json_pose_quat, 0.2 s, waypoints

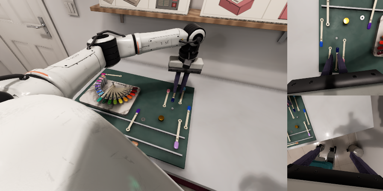R 326 -152 301, 0 0 -100, 0 -100 0, 128. L 570 242 72, -1 0 -100, -58 81 1, 18. Base. Camera 129 55 500, 50 48 -72, 69 -73 0
{"right": {"position": [0.326, -0.152, 0.301], "rotation": [0.000, 1.000, 0.000, 0.000], "gripper": 0.128}, "left": {"position": [0.570, 0.242, 0.072], "rotation": [0.004, 0.305, -0.952, -0.002], "gripper": 0.018}, "base": [0.000, 0.000, 0.000]}

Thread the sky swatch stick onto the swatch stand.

{"left": {"position": [0.585, 0.222, 0.052], "rotation": [-0.003, 0.195, -0.981, -0.001]}}
